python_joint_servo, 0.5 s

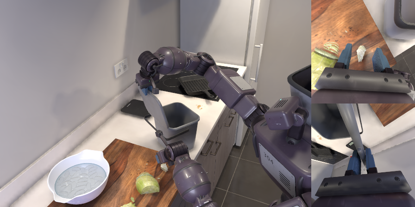R joints -41 121 81 91 -84 114 -84, 546 -497 372, 0 -33 -94, 97 21 -7, 15. L joints 80 -2 -47 85 -128 72 1, 532 -318 110, 9 -69 -72, -99 -13 0, 52. Torso joints 186. Camera 833 623 981, -24 -83 -51, -95 31 -5
right.servo_j([-0.723, 2.111, 1.406, 1.590, -1.468, 1.985, -1.459])
right.gripper.move(0.015)
left.servo_j([1.399, -0.029, -0.819, 1.476, -2.235, 1.265, 0.023])
left.gripper.move(0.052)
torso.move(0.186)

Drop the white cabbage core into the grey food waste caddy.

right.servo_j([-0.722, 2.114, 1.403, 1.587, -1.467, 1.983, -1.460])
right.gripper.move(0.009)
left.servo_j([1.390, -0.032, -0.825, 1.461, -2.236, 1.260, 0.031])
